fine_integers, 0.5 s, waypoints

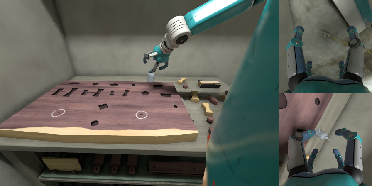R 430 -568 958, 62 -31 -72, 27 -78 57, 70, tips 0 -42 123, 41 0 123, 0 41 123, -41 0 123. L 46 373 466, 0 0 -100, 0 -100 0, 126, tips 0 73 123, 73 0 123, 0 -73 123, -73 0 123. Base. Head -52 30. Camera 131 -71 1126, 53 -68 -50, -79 -61 0
43028,-56834,95836,24523,6219,7711,6965,0,-4158,12295,4144,0,12299,0,4147,12299,-4144,0,12299,4648,37322,46582,31389,-47,-33,12610,0,7271,12312,7279,0,12309,0,-7278,12309,-7278,0,12309,0,0,0,-9088,5271

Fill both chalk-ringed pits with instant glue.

44244,-61018,92173,25031,2372,7868,7013,0,-4178,12297,4124,0,12256,0,4126,12256,-4125,0,12256,4401,37499,46273,31407,-38,-10,12610,0,7274,12311,7281,0,12307,0,-7280,12308,-7280,0,12308,-7,-2,6,-9082,5273
